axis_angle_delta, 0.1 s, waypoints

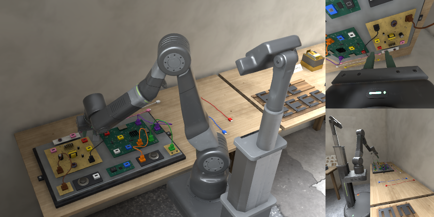R 414 346 186, 45 2 -89, 14 99 10, 30. Base. Camera -741 671 1206, 69 -39 -61, -48 -88 2

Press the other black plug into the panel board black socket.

position: 1.0 -0.5 1.7; rotation: 0.57 -0.20 -0.80 9.4
base: 0.0 -0.1 0.0
